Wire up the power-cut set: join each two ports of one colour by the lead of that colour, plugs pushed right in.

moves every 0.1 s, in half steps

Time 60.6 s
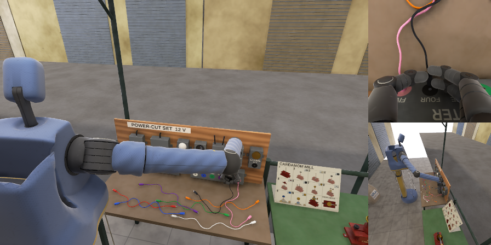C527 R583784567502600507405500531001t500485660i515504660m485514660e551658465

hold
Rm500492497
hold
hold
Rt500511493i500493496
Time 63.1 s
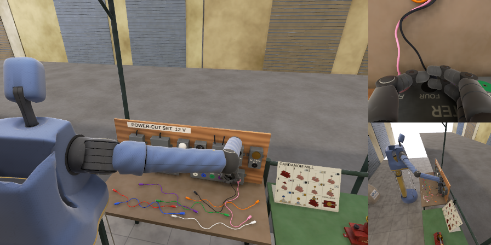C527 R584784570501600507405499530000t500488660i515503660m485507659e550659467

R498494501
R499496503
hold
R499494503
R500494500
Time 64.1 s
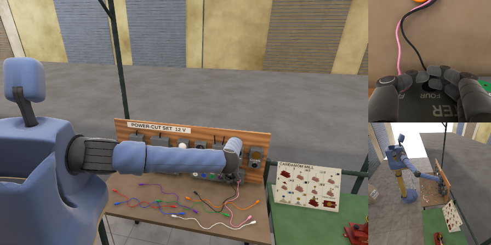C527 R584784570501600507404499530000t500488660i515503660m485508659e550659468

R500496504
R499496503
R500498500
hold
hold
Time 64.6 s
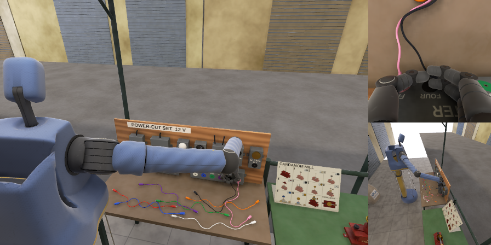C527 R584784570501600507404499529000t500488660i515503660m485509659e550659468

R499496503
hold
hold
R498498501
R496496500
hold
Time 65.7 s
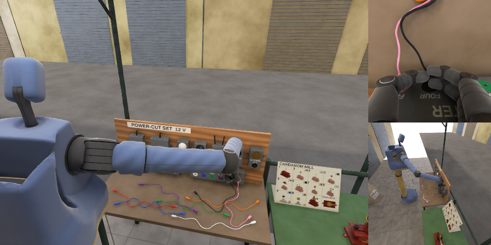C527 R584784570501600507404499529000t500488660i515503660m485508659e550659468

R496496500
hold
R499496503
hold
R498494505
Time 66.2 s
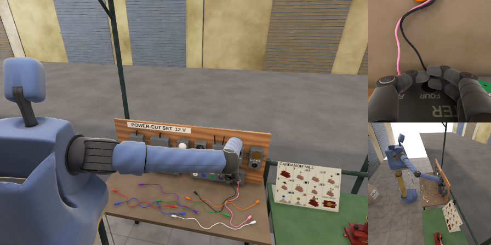C527 R584784570501600507404499529000t500488660i515503660m485508659e550659468

R497496503
R496494500
hold
R497494503
hold
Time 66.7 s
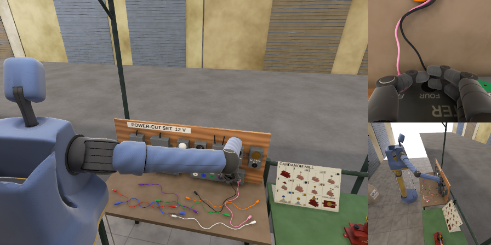C527 R584784570501600507404499530000t500488660i515503660m485507659e550659468

R498494505
hold
R496494501
R497492499
R498492501
R499494503
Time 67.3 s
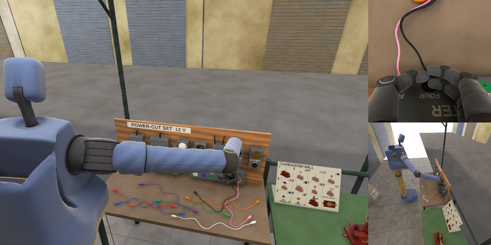C527 R584784570501600507404499530000t500488660i515503660m485507659e550659468

R500494504
R500494506
hold
R500492504
R503490503
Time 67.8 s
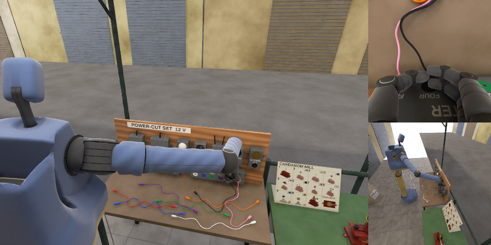C527 R584784570501600506405499530000t500488660i515503660m485507659e550660469

hold
R505490507
R504490509
R504490511
R505490513
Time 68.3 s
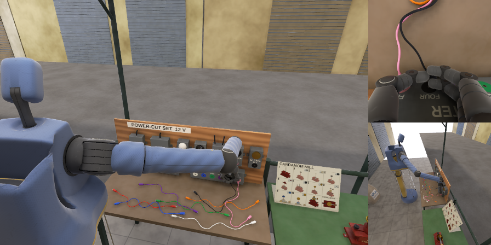C527 R584784569501600505405499530000t500488660i515503660m485508659e549660470

R506490515
R507490517
R508490520
R509490522
R500502504500500500500
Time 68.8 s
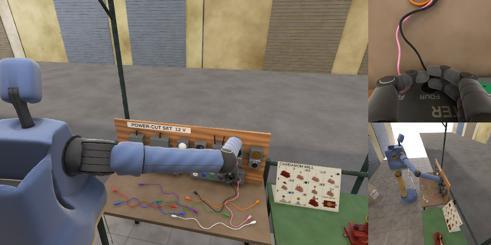C527 R584784569501600505405500530000t500488660i515503660m485508659e549660471

hold
hold
hold
hold
R499502496
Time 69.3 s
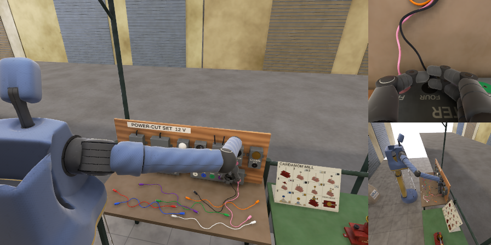C527 R584784569501600505405500530000t500488660i515503660m485508659e549660471

R496500491
R494496485
R491488484
hold
hold
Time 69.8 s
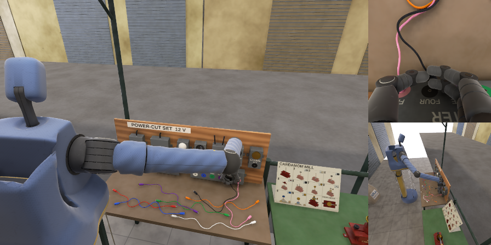C527 R583784567501600505405500530000t500488660i515503660m485508659e551659466

hold
hold
R494498485
R491496471
R492494464
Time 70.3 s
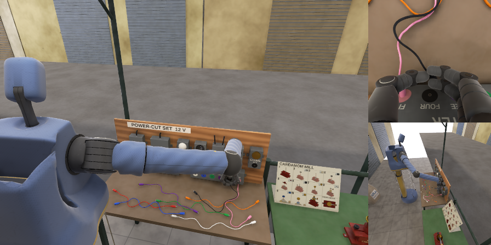C527 R583784563501600505405500530000t500488660i515503660m485508659e552658463

R492494469
R492496480
R495496493
Rt500505497
Ri500496498
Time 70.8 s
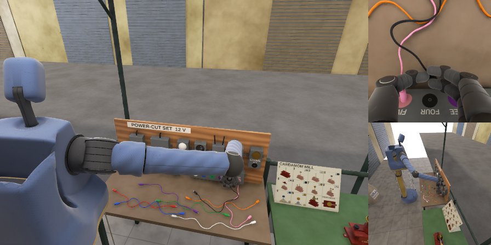C527 R582784560501600505405500530000t500488660i515503660m485508659e553657459

Rt500506496m500499499
Ri500495498
hold
Rt500505496i500496498
Rt500504497i500497499m500501501
hold
R497496499
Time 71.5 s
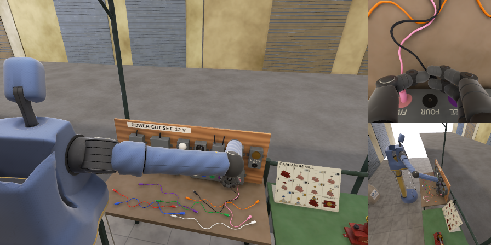C527 R582784560501600505405500530000t500488660i515503660m485508659e553656459

R498496501
hold
hold
hold
R486496491502506499500
R474496484504514499500
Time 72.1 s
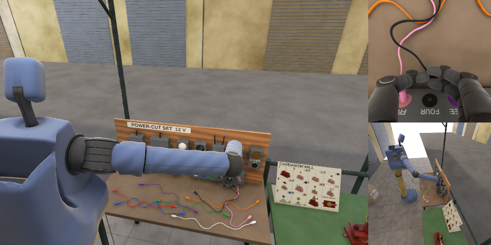C527 R581784560501600505405500531000t500488660i515503660m485508659e553656458

R464496474506520498500
R455496468506524498500
R448500467506526498500
R451506470506526498500
R457512474506524498500
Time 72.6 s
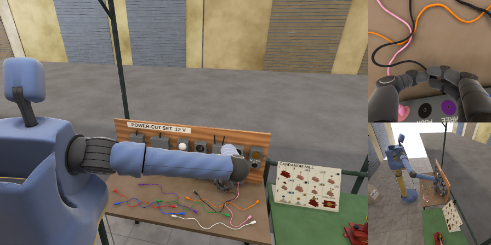C527 R570785553506599509414500551000t500488660i515503660m485508659e556653447

R465514477504520499500
R471514481504514499500
R480514487502510499500
R490508491
R494500496
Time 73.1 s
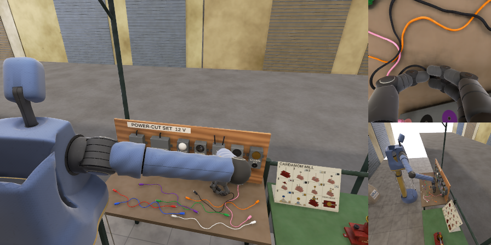C527 R564790549508599511421500562000t500488660i515503660m485508659e556653443

hold
hold
R497496499
R497498499
R497502499
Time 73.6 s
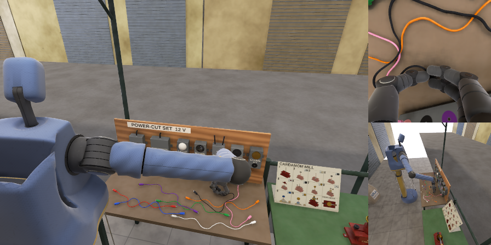C527 R564790549508599511421500562000t500488660i515503660m485508659e556653443

R499506498
R499506498
R497506499
R497496499
hold
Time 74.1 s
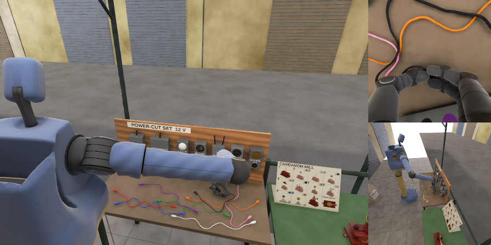C527 R564791549508599511421500561000t500488660i515503660m485508658e556654444

hold
hold
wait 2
R498496501
Rt500499498i500503500m500505501
Rt500491499i500515501m500512501
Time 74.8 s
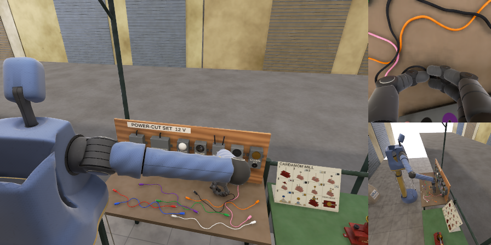C527 R564791549508599511421500561000t500488660i515503659m485508659e556654444

Rt500485499i500521501
Rt500485500i500520500m500515501
Rt500490500i500512500
Rt500496500
Rt500499500
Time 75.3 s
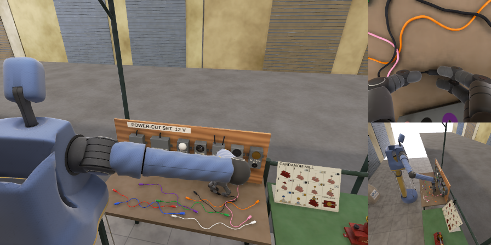C527 R564791549508599511421500561032t500471659i515526660m485526660e556654444

Rt500501500
hold
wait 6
R497494499
R497484499
R497472497
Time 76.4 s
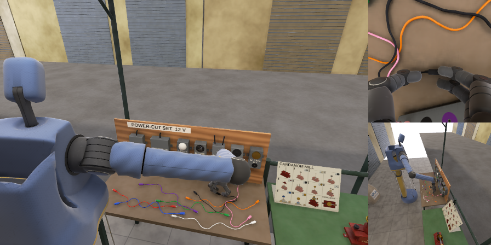C527 R564790549508599511421500562032t500472659i515526660m485526660e556654444

R497466497
R497470497
R499480498
hold
hold
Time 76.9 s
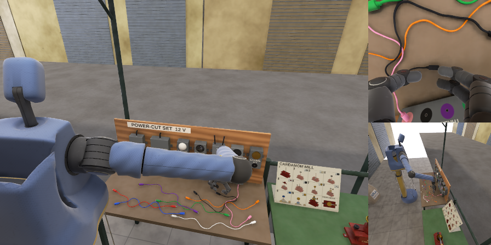C527 R564785549508599511421500562032t500472659i515526660m485526660e557651442

hold
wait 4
R499496496
hold
hold
hold
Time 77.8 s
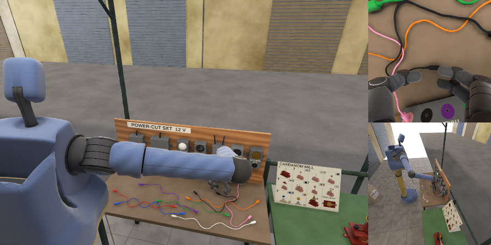C527 R564785549508599511421500562032t500472659i515526660m485526660e557651442

R497480499502492499500
R497468499502482499500
R499472498500466500500
R499484496500454500500
R501490497500450500500
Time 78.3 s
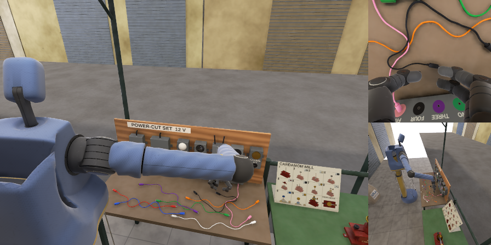C527 R564780549506599513409500541032t500472659i515527660m485526660e558648440

R501492497500448500500
R499492498500448500500
R499492498500448500500
R497492499500448500500
R499492498500448500500
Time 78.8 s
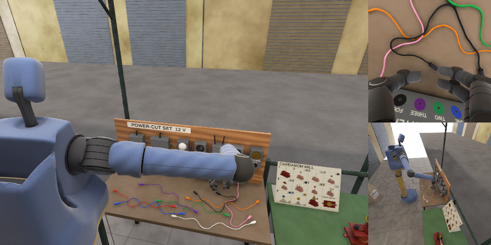C527 R564779549499599514400500494032t500472659i515527660m485526660e558646439

R501492497500448500500
R499494498500448500500t500501500
R500492500500448500500i500499500m500499500
R500492500500448500500
R499492498500448500500
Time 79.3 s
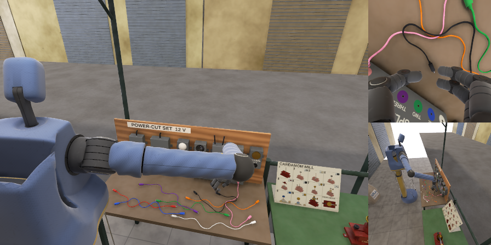C527 R565778549493599512415500447031t500473659i515526660m485526660e558646441

R499496498500450500500
R502516499500454500500
R499538498500458500500
R497548499500474500500e490526530
R497540499501490497500
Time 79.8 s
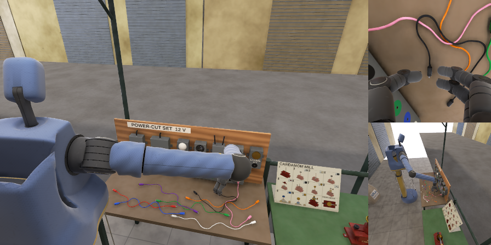C527 R565784549488599508441500419030t500473659i515526660m485526660e557650446

R497522497
hold
hold
hold
hold
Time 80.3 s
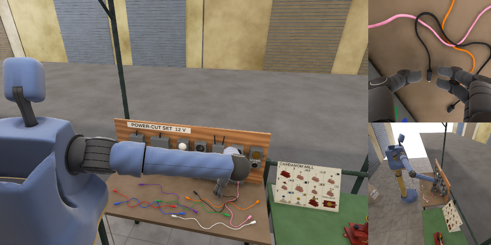C527 R565788549489599509442501418030t500473659i515526660m485526660e556651447

hold
hold
R496506500i500499500
R494514502498500501500t500503499i500497499m500498499
R494518502t500500499i500499500m500499500
R496514501t500502499i500498499m500498499
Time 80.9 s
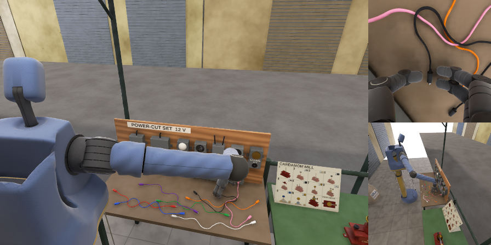C527 R564791549489599508442500418028t500474658i515524660m485525659e556653449

R497512497t500502501i500497501m500498501
R497510497t500501500i500499500m500499500
R497508499t500503499i500497499m500497499
R498504501t500499500i500499500m500499500
Rt500502499i500497499m500498499
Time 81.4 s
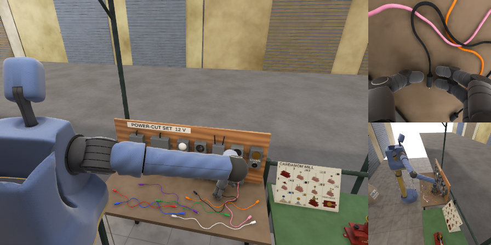C527 R564795549489599508442500418023t500476658i515521659m485522659e555655450

R497498499t500505498i500495499m500496499
Rt500506498m500495499
Rt500506498i500496499m500495499
Rt500505499i500496499m500495499
Rt500504499i500496499m500496499
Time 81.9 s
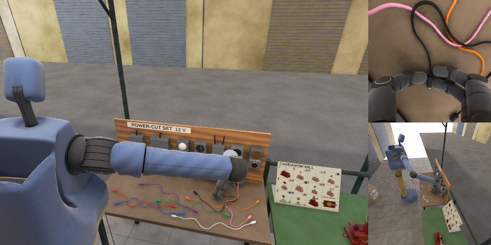C527 R564795549489599508442500418009t500484655i515515657m485516658e555655450

Rt500504499i500496499m500496499
Rt500504499i500496499m500496499
Rt500504499i500496500
Rt500505499m500495499
Ri500496500
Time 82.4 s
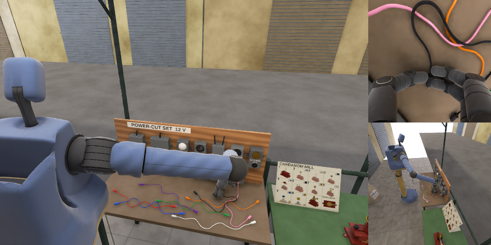C527 R564795549489599508442500418005t500485656i515512658m485515658e555655450

Rt500506498i500496499m500494499
Ri500496499
Ri500496498m500493498
Rt500507497i500495498
hold
hold
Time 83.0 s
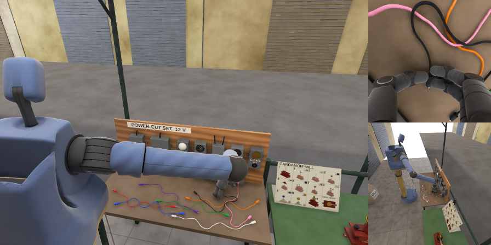C527 R564795549489599508442500418004t500486657i515510659m485514659e555655450

hold
hold
hold
R497474499
R499448498500504500500
R506426498500518500500
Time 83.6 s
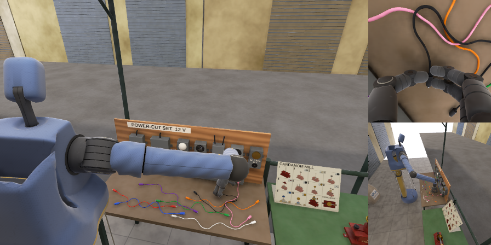C527 R565790550489599508441500419004t500486658i515510659m485514660e556653448

R510422494500532500500
R517442493501544502500
R521472494501550502500
R520488496500552500500
R521490498500554500500
